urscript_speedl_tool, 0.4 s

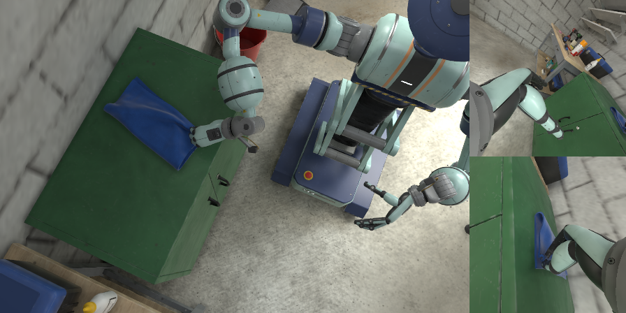R -126 1138 389, -43 80 42, -86 -22 -46, 0, tips 15 38 123, 16 57 124, 7 44 67, -10 42 59. L 381 1132 165, -88 36 32, 26 -19 95, 96, tips 15 12 123, 21 -106 124, 4 -106 125, -13 -107 122. Camera 2058, -1 96 27, 100 1 0

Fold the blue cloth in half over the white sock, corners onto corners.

speedl(in_tool([-0.002, -0.007, -0.004, 0.00, 0.00, 0.00]), a=5) # right
rq_move(255) # right
set_thumb([0.000, 0.000, 0.000]) # right
set_index([0.000, 0.000, 0.000]) # right
set_middle([0.000, 0.000, 0.000]) # right
set_ring([0.000, 0.000, 0.000]) # right
speedl(in_tool([0.000, 0.000, 0.000, 0.00, 0.00, 0.00]), a=5) # left
rq_move(0) # left
set_thumb([0.000, 0.000, 0.000]) # left
set_index([0.000, 0.000, 0.000]) # left
set_middle([0.000, 0.000, 0.000]) # left
set_ring([0.000, 0.000, 0.000]) # left
